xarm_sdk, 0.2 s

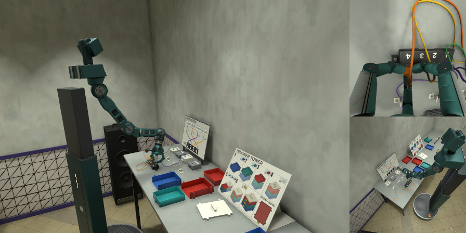R 389 -176 40, -5 16 -99, 81 58 5, 10, tips 0 -15 138, 15 9 138, -6 3 134. Base. Camera -775 -1511 825, 71 67 -23, 68 -73 -6
arm.set_servo_cartesian([388.6, -175.6, 39.8, 177.0, -9.4, 126.0])
arm.set_gripper_position(55)
arm.move_thumb(0.0, -15.3, 137.5)
arm.move_index(14.8, 8.5, 137.8)
arm.move_middle(-6.0, 3.5, 133.6)
base.move(0.0, 0.0, 0.0)

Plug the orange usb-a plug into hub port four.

arm.set_servo_cartesian([389.2, -177.4, 38.6, 177.9, -5.4, 125.3])
arm.set_gripper_position(0)
arm.move_thumb(0.0, -7.5, 132.4)
arm.move_index(3.1, 2.2, 130.8)
arm.move_middle(-2.5, 1.7, 130.7)
base.move(-0.1, 0.0, 0.0)
